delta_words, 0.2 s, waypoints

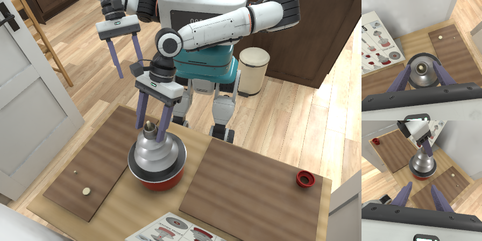R -193 494 608, 19 82 -54, -95 0 -32, 62. L -124 548 401, -29 88 -38, -79 0 61, 72. Base. Camera 1587, -5 78 62, 100 6 0

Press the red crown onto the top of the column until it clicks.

L right 22 up 9 away 17 ccw 1 B500500500
